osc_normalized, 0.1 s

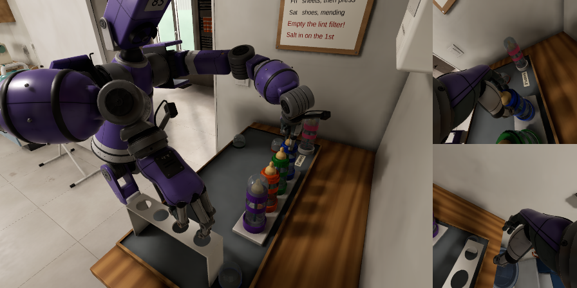R 528 -317 1144, 0 1 -100, 98 -17 0, 64, tips 15 7 124, 24 86 125, 6 86 126, -10 40 66. L 572 183 1047, 0 0 -100, 34 -94 0, 44, tips 16 -17 124, 24 -75 125, 6 -77 125, -10 -40 60. Base. Camera 733 -527 1477, -47 71 -53, 84 54 -2

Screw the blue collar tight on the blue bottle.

[0.000, 0.000, 0.000, 0.000, 0.000, 0.000, -0.34, 0.000, 0.000, 0.000, 0.000, 0.000, 0.000, 0.000, 0.000, 0.000, 0.000, 0.000, 0.000, -0.001, 0.002, -0.011, 0.004, 0.002, -0.082, 0.40, 0.006, -0.060, -0.020, -0.004, 0.029, -0.006, 0.000, 0.032, -0.012, 0.000, -0.006, -0.009, 0.000, 0.000, 0.000]
